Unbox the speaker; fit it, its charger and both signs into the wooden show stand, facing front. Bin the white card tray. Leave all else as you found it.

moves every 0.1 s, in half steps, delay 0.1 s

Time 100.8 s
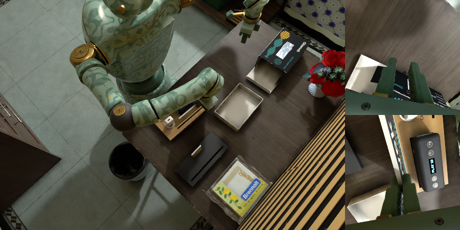C568 R510737357485598510436483574004e451687326 L567743438500600500539500592020e565698510

hold
hold
R504516502498502501500
R508530505
R506528506
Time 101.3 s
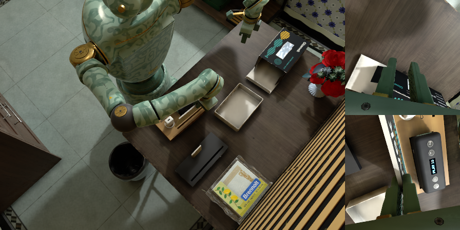C568 R510740358484598509436483575004e452689326 L566743438500600500539500592020e565698510

R503518501
R501508497
R502502496
R502498496499500498500
R502498499495500496500
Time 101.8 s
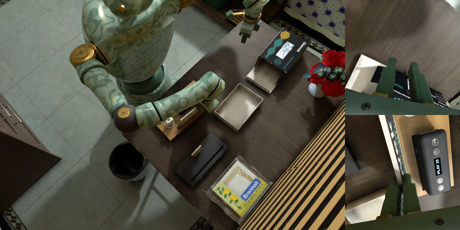C568 R511743357484598509436483575004e452691326 L567743438500600500539500592020e565698510

R496500509489500490500
R493502520485500486500
R493502523485500486500
R496502521488500488500
R498500513495500491500
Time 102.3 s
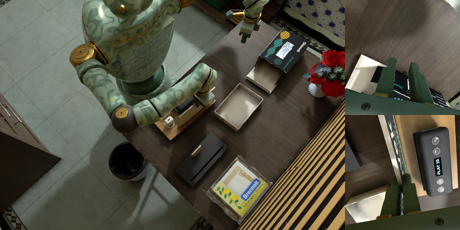C568 R510744361494600498435498576004e451690326 L566743438500600500539500592020e565698510

hold
hold
hold
R500504504503500493500
R496510505504500491500
R494514501505500490500
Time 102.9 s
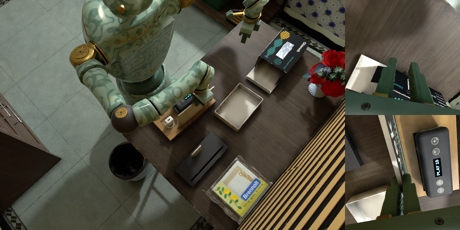C568 R509745362496600497434500575004e450691325 L566743438500600500539500592020e565698510

R492516498
R495516499
R497512499502500499500
R497506499
hold
